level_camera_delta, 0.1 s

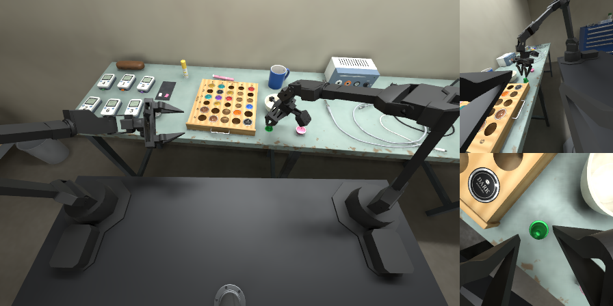R 178 589 547, -20 97 16, 63 0 78, 46. L -154 434 397, 98 11 14, 8 45 -89, 66. Camera 1493, 0 84 55, 100 0 0

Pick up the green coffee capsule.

R502513500 L500500500
